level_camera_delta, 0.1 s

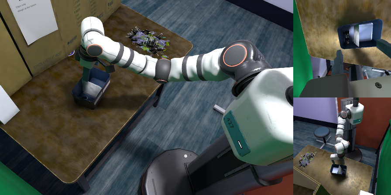R -142 628 488, -17 98 -9, 23 13 96, 90. Camera 822, 12 83 55, 99 -14 0

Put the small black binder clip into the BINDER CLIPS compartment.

R498525499505499490469
